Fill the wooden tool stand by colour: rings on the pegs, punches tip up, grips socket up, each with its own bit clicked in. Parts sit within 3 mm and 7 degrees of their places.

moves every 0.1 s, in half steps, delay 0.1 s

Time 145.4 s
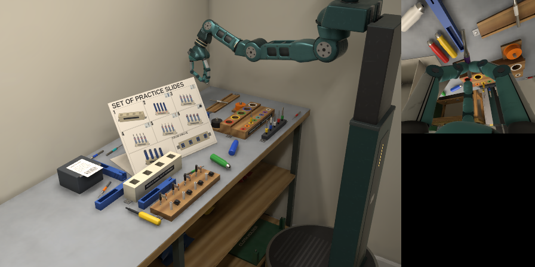C527 R496684749512597479599488502022t500493650i508505650m465520653e556641719

R500464500e501464498
R500462500e501464498
R500464500e501466498
R500466500e501468498
R500470500e501470498
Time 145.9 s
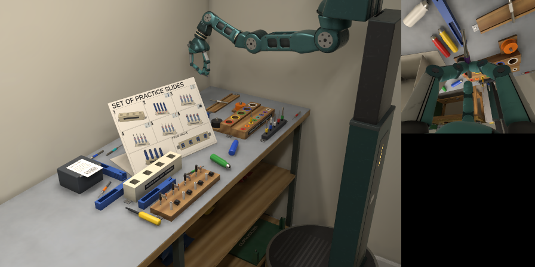C527 R496675749512597479599488502022t500493650i508505650m465520653e556632719

R500470500e501470498
R500470500e501470498
R500468500e501468498
R500468500e501468498
R500468500e501468498
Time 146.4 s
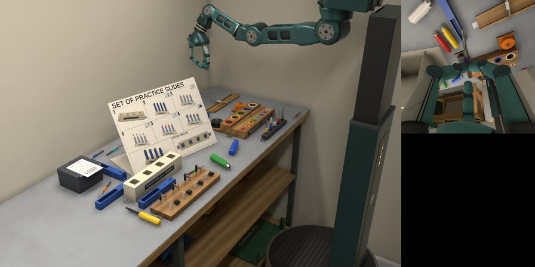C527 R496667749512597479599488502022t500493650i508505650m465520653e556624719

R500470500e502468499
R500474500e503470497
R502484501e501480498
Re502492499
R500500500
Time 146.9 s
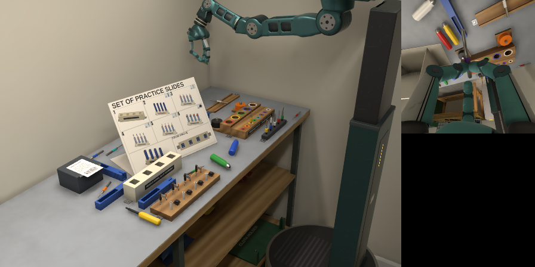C527 R496660749512597479599488502022t500493650i508505650m465520653e556616719

hold
hold
hold
R515506521511488497500
R533516546524474494500
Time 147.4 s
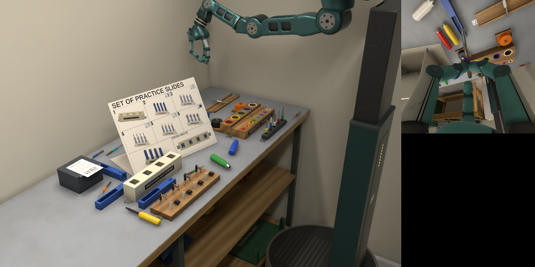C527 R496661749512597479599488502022t500493650i508505650m465520653e556616719

R549526570534460491500
R557534580537452485500
R561534586538446482500
R560532583536444481500
R555530578534442481500
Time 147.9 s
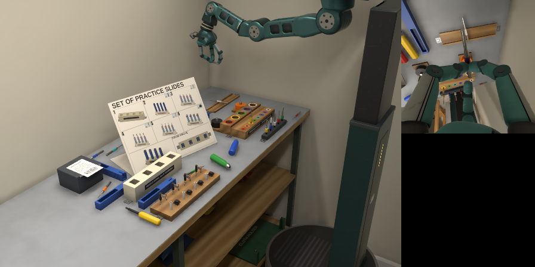C527 R510668769524596517590472534022t500493650i508505650m465520653e559620721

R552528573531440479500
R550526566527438476500
R547526561523438475500
R543526555520438474500
R540528549516438473500
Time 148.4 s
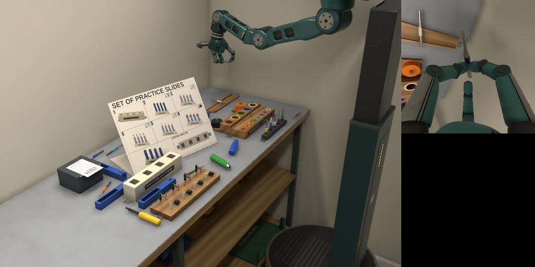C527 R523675787522583552554445564022t500493650i508505650m465520653e564629722

R539530538512436472500
R539534532508436471500
R537538523504436470500
R535542516500436471500
R537546508496436470500
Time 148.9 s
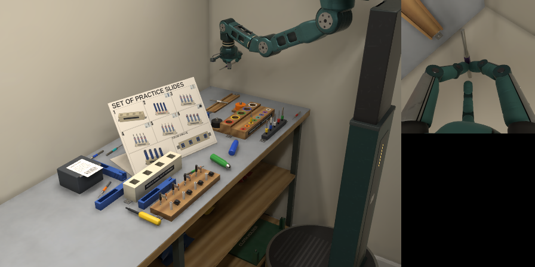C527 R533684796508574567498433574022t500493650i508505650m465520653e570638722

R539548501492438471500
R542552491488438470500
R544556483484440469500
R546558475479440469500
R550558470477442471500
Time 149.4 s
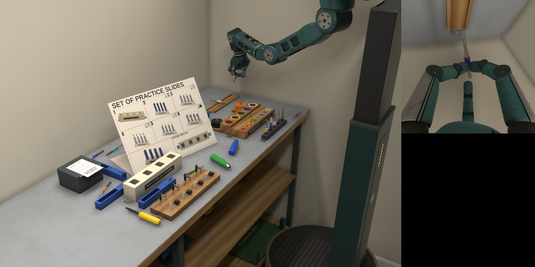C527 R543697795493581558443448564022t500493650i508505650m465520653e577646720

R556560464473442472500
R558562456469444471500
R561562451466446472500
R561560451466452474500
R541558466478468483500
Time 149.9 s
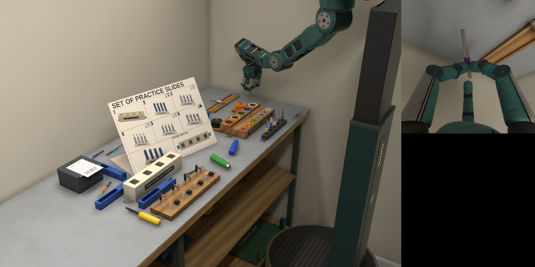C527 R558713783492595530408481535022t500493650i508505650m465520653e583653718

R514550487
R501540498499498498500
R498528501
R498518499
R500512500
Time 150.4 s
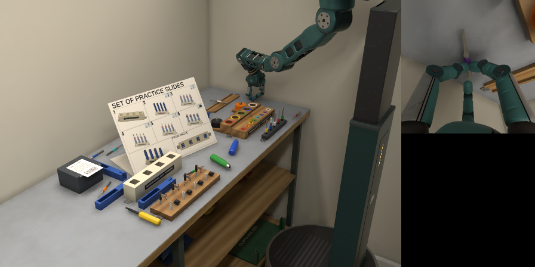C527 R562724780495597523405488527022t500493650i508505650m465520653e584654718

hold
hold
hold
hold
Rt500495499i504502500
hold
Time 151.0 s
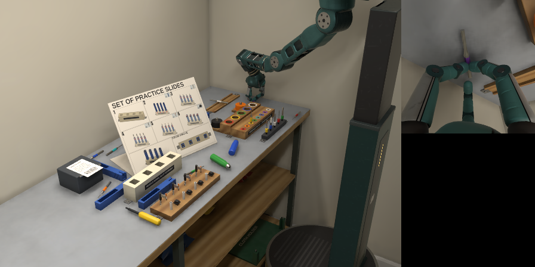C527 R562725780495597523405488528022t500493650i508505650m465520653e584654718

Rt500495499
Rt500492501i504502500
Rt500492503i505503501
Rt500493503i507504502
hold
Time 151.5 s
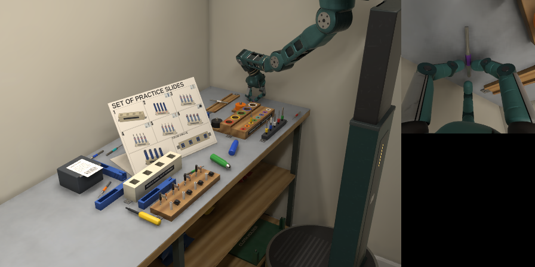C527 R562725780495597523405488528033t500482650i514508650m465520653e584654718

hold
Ri501501501
hold
hold
R500482500t500482495i514508493m502499493
R500466500t500486489i510506485m506496485
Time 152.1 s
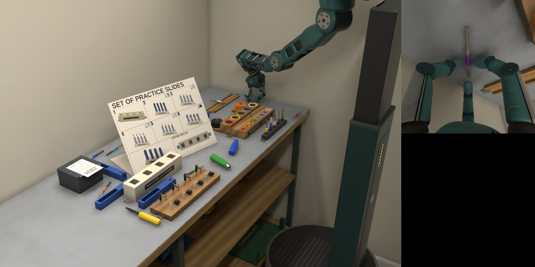C527 R562725780495597523405488528040t500478652i519511652m465520652e584654718

R500472500t500493486i507504486m507496486
R501490498t500504489i498499491m508496491
Rt500506495i493496497m509495497
Rt500505498i491495499m506497499
Rt500504500i495497500m505497500
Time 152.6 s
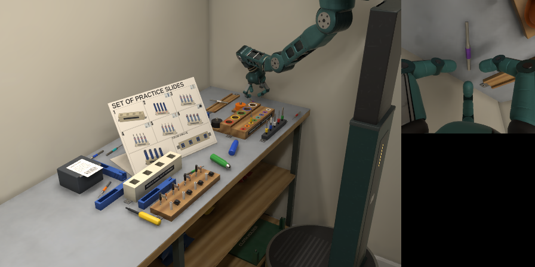C527 R562720780495597523405488528037t500471637i523513637m477513637e585655717

Rt500505500i496497500m505497500
R500490500t500507500e500490500
R500472500t500504500e500474500
R500456500t500499499m501499499e501462498
R500452500t500502498i494497497m505497497e501458498
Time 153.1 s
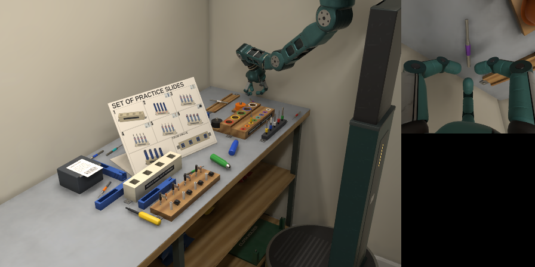C527 R561717780495597523405488528024t500479637i518510637m483510637e585653717

R500458500t500502500i499500500m500500499e501458498
R500472500t500503499i497498498m503498498e500464500
Rt500501501i502501501m498501501e500480500
Ri502501501
R500500500
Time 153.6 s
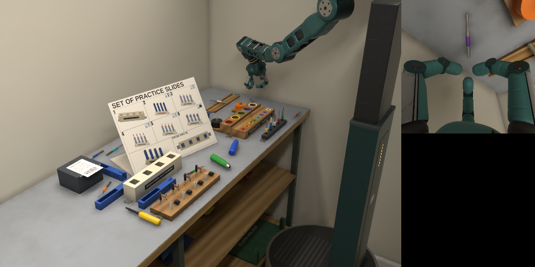C527 R562709780495597523405488528020t500480636i515509635m485509635e584643717

hold
hold
R493508494500484506500
R485516487500466515500
R482518476499448518500
R483512470501436519500
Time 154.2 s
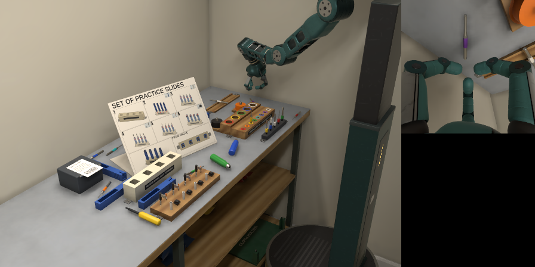C527 R560711779488597522403484517022t500480636i517510636m484509636e587647715

R489506464504428516500
R496502462509426513500
R502498461513428506500
R508496463514428502500
R514494464518428497500
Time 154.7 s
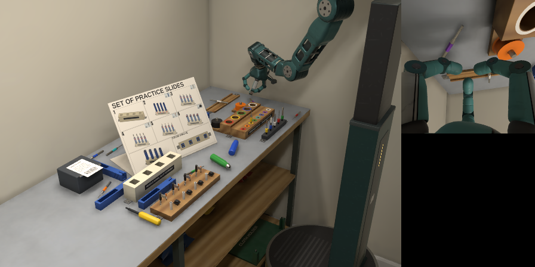C527 R557712770466593511413474458022t500480636i517510636m484509636e597660701

R521494469521430491500
R523496475525432486500
R523496484527434485500
R522500494530436481500
R522504504533436478500
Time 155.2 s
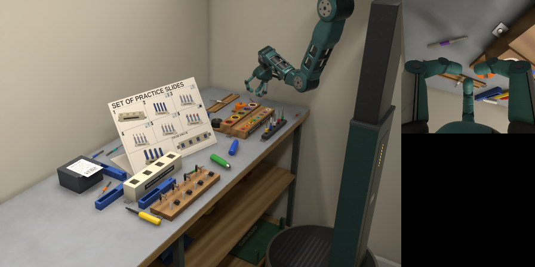C527 R562711763469595508454492412022t500480636i517510636m484509636e606667687

R516508517534440474500
R508512529537442473500
R498520545540444469500
R491528556539448471500
R483530555531460478500
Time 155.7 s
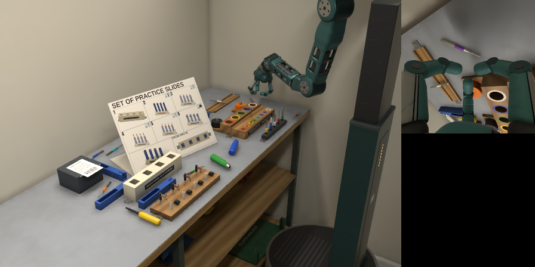C527 R565714769483595525507526404022t500480636i517510636m484509636e610669681

R481530545520474487500
R487520525510488494500
R495506509
hold
hold
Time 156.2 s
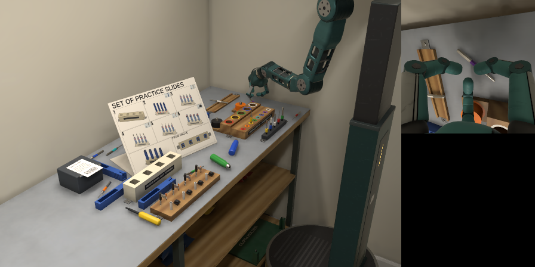C527 R562719778487592536531539413022t500480636i517510636m484509636e608668685

R501502498
R499506498500506500500
R497510495500510500500
R497510495500510500500
R499510496500506500500
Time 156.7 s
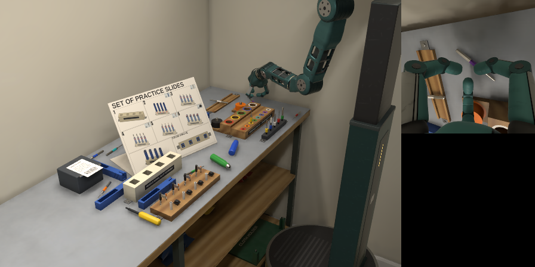C527 R562720778488592537527539412022t500480636i517510636m484509636e608668685

R501510498
R500512500
R500512500
R500512500
R500512500
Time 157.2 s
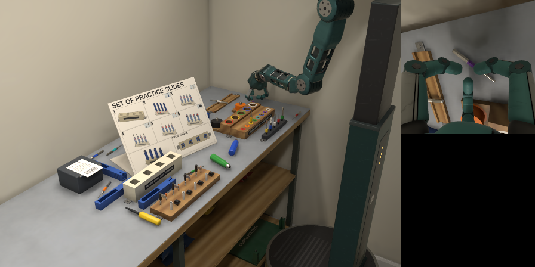C527 R562723777489592537525539411022t500480636i517510636m484509636e607668685

R500512500
R500510500
R500512500
R500512500
R500512500
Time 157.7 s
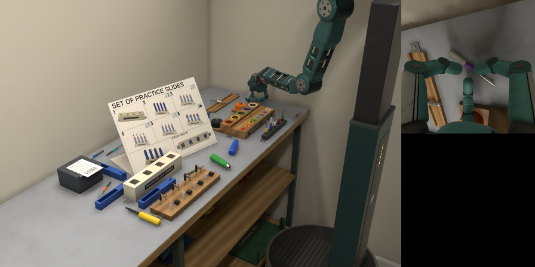C527 R562726777489592537525539411022t500480636i517510636m484509636e607668685

R500512500
R500512500
R500512500
R500512500
R500508500
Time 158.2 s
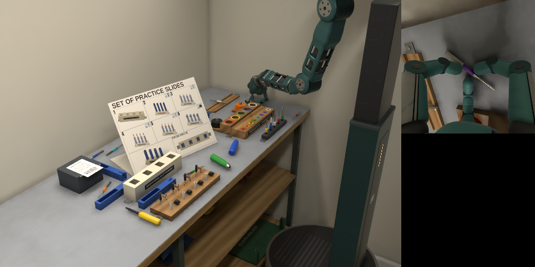C527 R562729777489592537525539411022t500480636i517510636m484509636e607668686

R500500500
Rm499501501
Ri501501501
hold
hold
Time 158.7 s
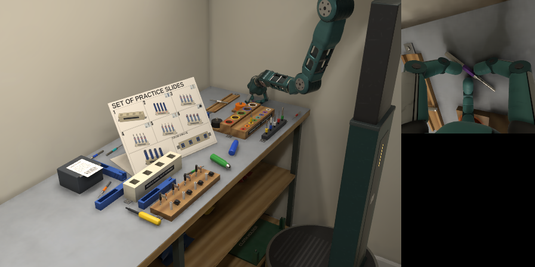C527 R562729778489592537525539411022t500480636i517510636m483510636e607668686

hold
Rt500501500i500500501
Rt500505500i496498500m504498500
Rt500505500
Rt500505500i496498500m504498500
R500500500t500504500i496498500m504498500
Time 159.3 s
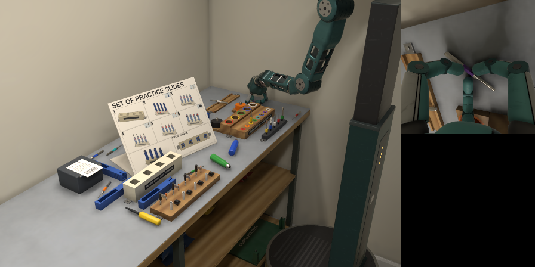C527 R562729777489592537525539411018t500483637i515509636m485509636e607668686

Rt500504500i496498500m504498500
Rt500504500i496498500m504498500
Rt500504500i500500499m504498500
Rt500504500m500500499
Rt500504500
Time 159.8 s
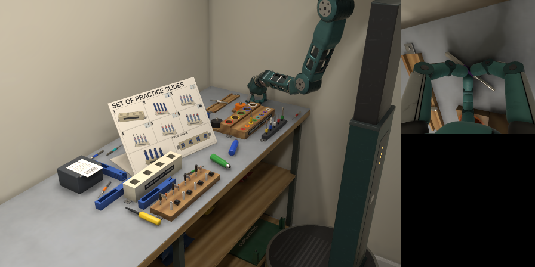C527 R562729777489592538525539411007t500491636i512507637m490506638e607668686

Rt500504501
Rt500499500i497498498m503498498
Rt500500499i495497497m506496497
Rt500502497i492495495m508495495
hold
Ri491495494
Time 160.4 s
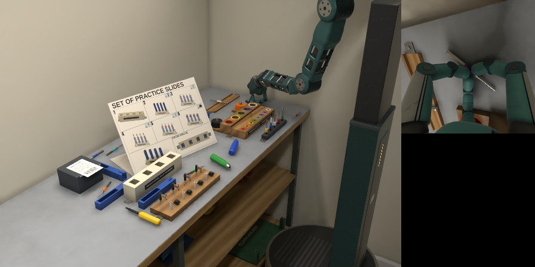C527 R562729777489592537525539411005t500494634i513507638m490505636e607668686

Rm507496496
hold
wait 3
R500492500
R502482501t500498502i496498497m503499499
R499466502
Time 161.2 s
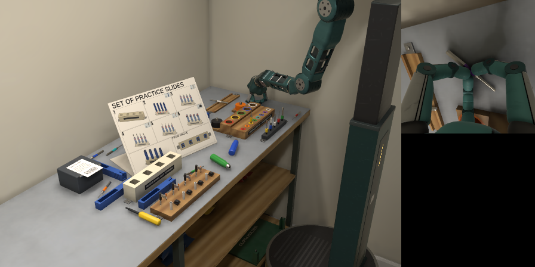C527 R562729777490592537525539411004t500495634i513508638m491505635e607668686

R499454502
R499442502t500500499i495497496m503498498
R500442500t500502498i492495494m506497496
R500462500t500503498i491495494m507496495
R500484500
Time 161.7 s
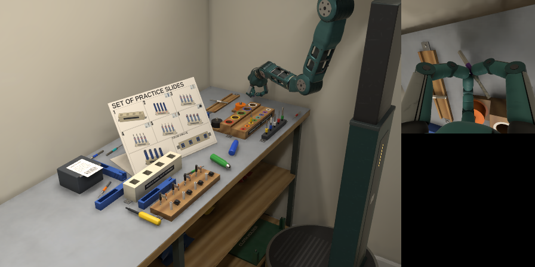C527 R562717777489592537525539411005t500493634i513508638m491505636e608668684

hold
Rt500498501i496497497m502499499
hold
Rt500503503
Rt500503502i497498497
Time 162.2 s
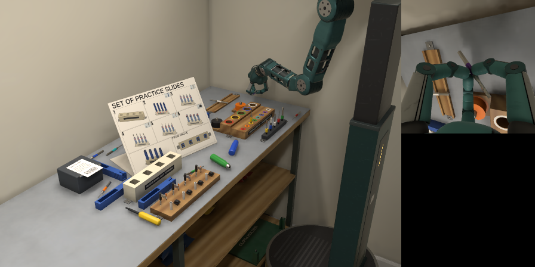C527 R562715777489592537525539411005t500493635i513508638m491505636e608668684

Rt500503502
Rt500503502i497498498
hold
Rt500503501m502499498
Rt500504500
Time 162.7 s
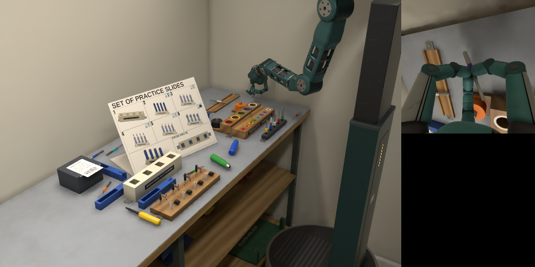C527 R562715777489592537525539411003t500497639i513507637m490506637e608668684

Rt500505499
Rt500505499
Rt500506498
hold
Rt500506497
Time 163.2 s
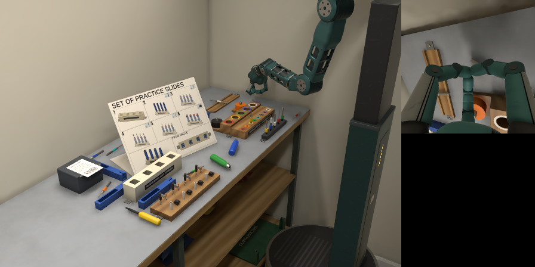C527 R562715777489592537525539411001t500500640i512507637m489506638e608668684

Rt500507496
hold
R500498500t500496496i497498500m504498499
R500484500t500494496i495497500m506497499
R500470500
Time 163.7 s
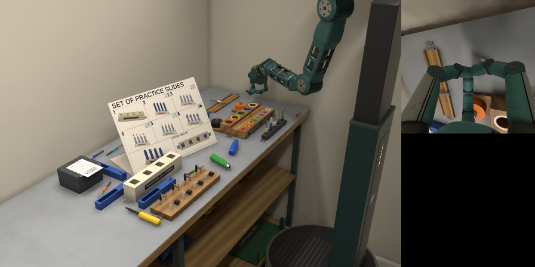C527 R562715777489592537525539411001t500500640i512507637m489507638e608668684

R500476500i495497499m506497499
R500490500i497498499m503498499
Rt500504497i497498497m504498496
Rt500504497i497498497m504498496
R499500498499502502500
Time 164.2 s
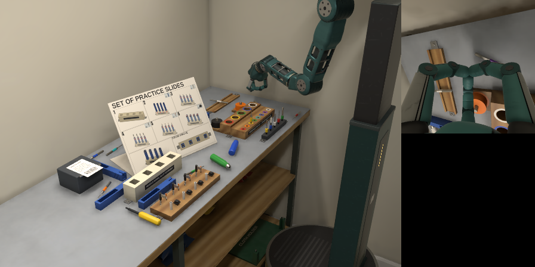C527 R562711777489592537525539411000t500494638i508505637m492505638e608668684

R495496488496508513500t500499498i500500498m500500498
R488492476492516529500t500491499i505503499m495503499
R480486467485524548500t500487501i508504500m492505500
R470482467481528559500t500489500
R465478469478530563500
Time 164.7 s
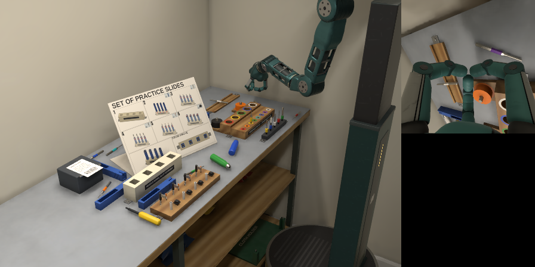C527 R559709773476591534509537408011t500487637i512507636m488507636e610669681

R463474475478532563500t500499499
R466468480478532563500
R469464485478532564500
R472460490476532564500
R477456494476532564500
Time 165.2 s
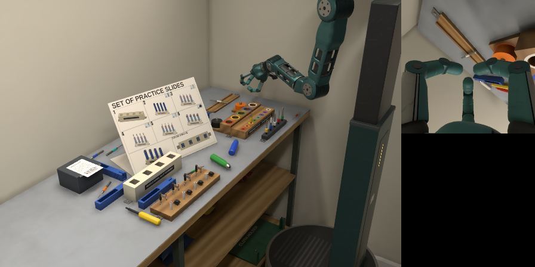C527 R549702767438572531467512406020t500482636i516509636m484509637e613670676

R482454499476532564500
R485454502476532564500
R492452506475532561500
R497452510475532561500
R505454512475532561500
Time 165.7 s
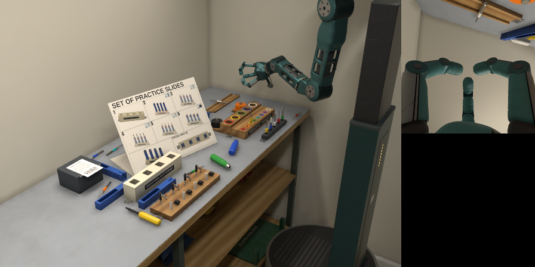C527 R544689767417537541447468421020t500482636i516509636m484509637e615671673

R510456515475532561500
R516456519475532561500
R521460520473532561500
R528466520473532561500
R533472522473534561500
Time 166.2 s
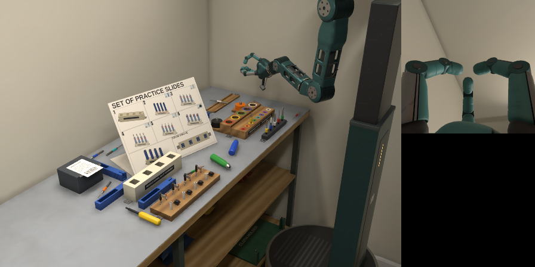C527 R548677772420503560458426448020t500482636i516509636m484509637e617671670

R537478523473534561500
R539480523471532560500
R544488522471532560500
R546494523471534560500
R549504520469534558500
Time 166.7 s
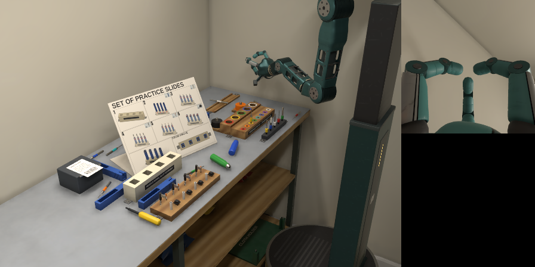C527 R558671778445484582495403478020t500482636i516509636m484509637e618671668

R549508518469532558500
R548516515469532560500
R546522515469534560500
R545530510467534557500
R543532508467534557500
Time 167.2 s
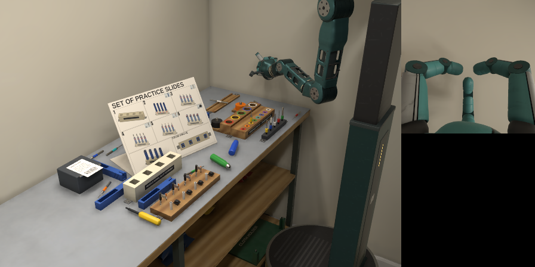C527 R571674783480489597543410498020t500482636i516509636m484509637e619671668

R539538502467532557500
R535544501467532557500
R530548496466534557500
R526550495465534559500
R519552491465532559500
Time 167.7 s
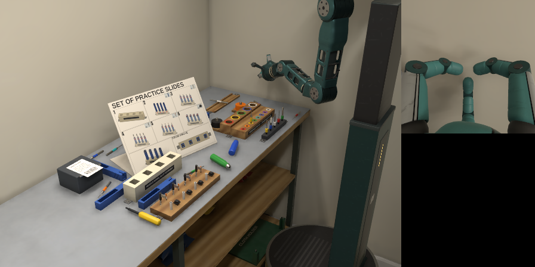C527 R582685784509516598582442502020t500482636i516509636m484509637e618671668

R514554487466532557500
R507554483464532556500
R501554480464534556500
R493552479464534556500
R487550478464532556500
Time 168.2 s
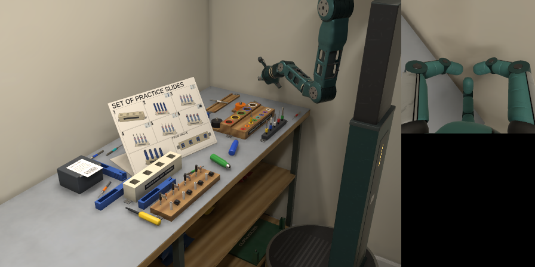C527 R585698781518549585598484489020t500482636i516509636m484509637e618671669

R482548476462532556500
R477546477462532556500
R471540477462532554500
R465536478462532554500
R460530481462534554500
